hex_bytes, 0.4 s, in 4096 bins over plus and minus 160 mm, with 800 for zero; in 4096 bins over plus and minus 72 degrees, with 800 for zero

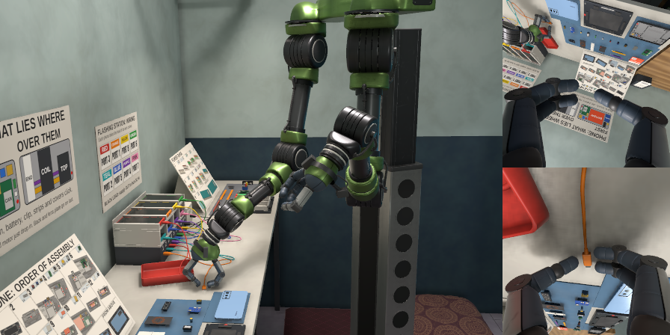R -169 729 1485, -8 97 -21, 99 9 8, 20, tips 0 -19 130, 12 18 131, -12 18 131. L 63 340 1093, -68 68 28, -13 26 -96, 20, tips 0 19 129, 12 -18 130, -12 -18 131. Base. Camera 735, -1 23 97, 100 3 0

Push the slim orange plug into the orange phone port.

8057FB814800800800D6E800800800800800800800800800800800800800800800D74800800800800800800800800800800800800
